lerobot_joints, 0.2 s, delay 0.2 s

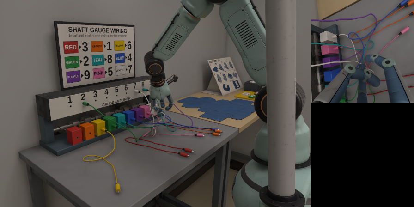R joints -4 18 115 -51 42 -91, 468 -91 983, 19 -49 -85, -65 58 -49, 26, tips 0 29 102, 15 9 146, -15 8 146. Torso joints 272. Base. Camera -174 737 1295, 62 -74 -27, -77 -64 1
{"j1.pos": -4.3, "j2.pos": 17.7, "j3.pos": 114.6, "j4.pos": -51.1, "j5.pos": 41.5, "j6.pos": -90.7, "grip.pos": 18, "thumb_x.pos": 0.0, "thumb_y.pos": 28.6, "thumb_z.pos": 102.2, "index_x.pos": 15.0, "index_y.pos": 8.8, "index_z.pos": 146.3, "middle_x.pos": -15.1, "middle_y.pos": 8.4, "middle_z.pos": 146.5, "t1.pos": 271.8, "forward.pos": 0.0, "left.pos": 0.0, "turn_left.pos": 0.0}

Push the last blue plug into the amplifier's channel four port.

{"j1.pos": 1.5, "j2.pos": 16.0, "j3.pos": 116.5, "j4.pos": -44.7, "j5.pos": 44.3, "j6.pos": -70.5, "grip.pos": 18, "thumb_x.pos": 0.0, "thumb_y.pos": 28.6, "thumb_z.pos": 102.1, "index_x.pos": 14.9, "index_y.pos": 8.8, "index_z.pos": 146.3, "middle_x.pos": -14.9, "middle_y.pos": 8.4, "middle_z.pos": 146.5, "t1.pos": 271.8, "forward.pos": 0.0, "left.pos": 0.0, "turn_left.pos": 0.0}
